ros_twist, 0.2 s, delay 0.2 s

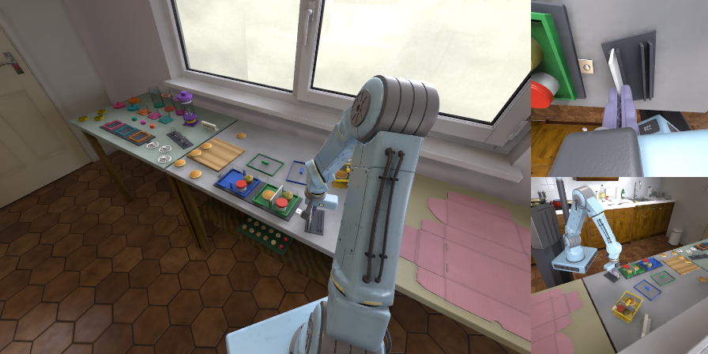R 441 -151 846, 0 0 -100, -53 -85 0, 3. Base. Head -18 42. Camera 20 159 1461, 71 -23 -67, -31 -95 0

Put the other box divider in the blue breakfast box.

twist: {linear: {x: 0.000, y: -0.001, z: 0.024}, angular: {x: 0.00, y: 0.00, z: 0.00}}
gripper: {position: 0.000}
cmd_vel: {linear: {x: 0.000, y: 0.000}, angular: {z: 0.00}}
head: {pan: 0.00, tilt: 0.00}
